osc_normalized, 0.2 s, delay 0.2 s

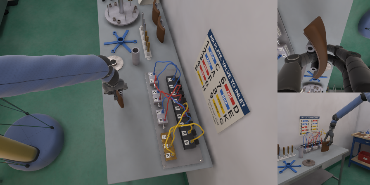R 218 -915 159, 28 9 -96, -29 96 1, 11, tips 0 -17 175, 15 16 178, -15 16 177. Base. Camera -246 -1127 1041, 46 8 -88, 14 -99 -1

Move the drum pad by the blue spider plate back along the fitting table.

[-0.204, -0.099, -0.027, 0.000, 0.000, 0.000, 1.00, 0.000, 0.000, 0.000, 0.000, 0.000, 0.000, 0.000, 0.000, 0.000, 0.000, 0.000, 0.000]
